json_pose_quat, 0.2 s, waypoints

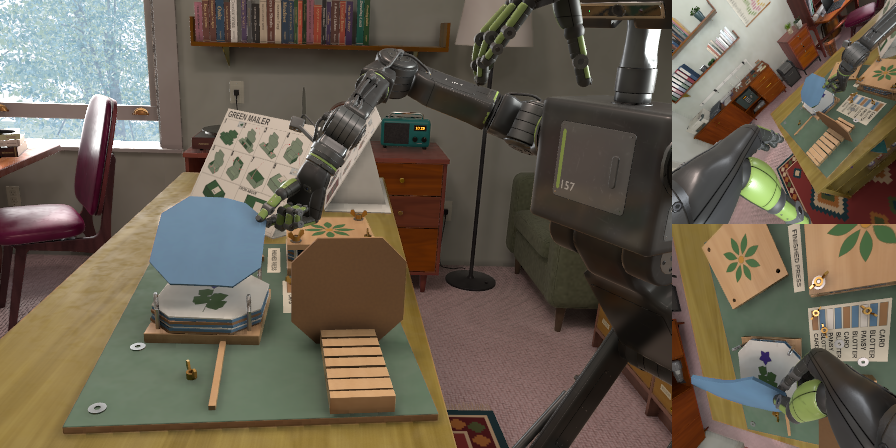R 650 -212 180, 91 28 -31, -22 -32 -92, 0, tips 16 39 124, 17 53 126, 6 45 63, -10 43 56, -22 42 51. L 461 202 460, 0 0 -100, -83 56 0, 96, tips 15 12 123, 21 -106 124, 4 -106 125, -13 -107 122, -28 -104 102. Base. Camera 998 764 508, -43 -85 -31, -90 44 2
{"right": {"position": [0.650, -0.212, 0.180], "rotation": [0.426, -0.704, 0.399, -0.404], "gripper": 0.000, "thumb": [0.016, 0.039, 0.124], "index": [0.017, 0.053, 0.126], "middle": [0.006, 0.045, 0.063], "ring": [-0.010, 0.043, 0.056], "little": [-0.022, 0.042, 0.051]}, "left": {"position": [0.461, 0.202, 0.460], "rotation": [0.000, -0.467, 0.884, 0.002], "gripper": 0.096, "thumb": [0.015, 0.012, 0.123], "index": [0.021, -0.106, 0.124], "middle": [0.004, -0.106, 0.125], "ring": [-0.013, -0.107, 0.122], "little": [-0.028, -0.104, 0.102]}, "base": [0.000, 0.000, 0.000]}

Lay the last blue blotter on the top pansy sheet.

{"right": {"position": [0.650, -0.211, 0.180], "thumb": [0.021, 0.062, 0.114], "index": [0.021, 0.030, 0.115], "middle": [0.006, 0.044, 0.064], "ring": [-0.010, 0.042, 0.056], "little": [-0.021, 0.042, 0.051]}}
